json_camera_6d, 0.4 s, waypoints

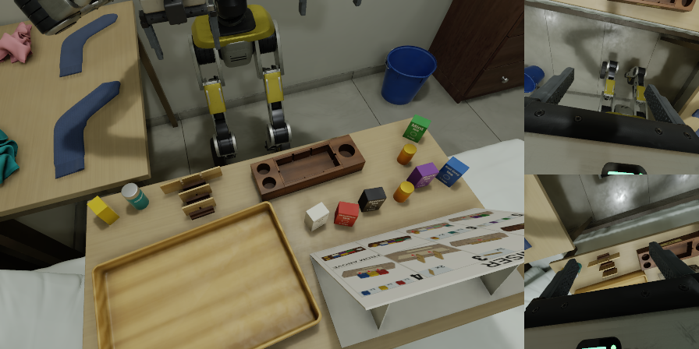R -155 -266 624, 5 52 85, 98 -21 7, 110. L 143 -361 628, 5 52 85, -98 21 -7, 110. Base. Camera 1471, -5 -51 -86
{"right": {"position": [-0.155, -0.266, 0.624], "rotation": [-0.210, -0.831, 0.515, 0.976, -0.205, 0.067], "gripper": 0.110}, "left": {"position": [0.143, -0.361, 0.628], "rotation": [0.211, 0.831, -0.515, -0.976, 0.206, -0.069], "gripper": 0.110}, "base": [0.000, 0.000, 0.000]}

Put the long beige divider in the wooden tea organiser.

{"right": {"position": [-0.154, -0.264, 0.624], "rotation": [-0.210, -0.833, 0.511, 0.976, -0.205, 0.067], "gripper": 0.110}, "left": {"position": [0.144, -0.358, 0.628], "rotation": [0.212, 0.833, -0.511, -0.976, 0.206, -0.069], "gripper": 0.110}, "base": [0.086, 0.000, 0.000]}
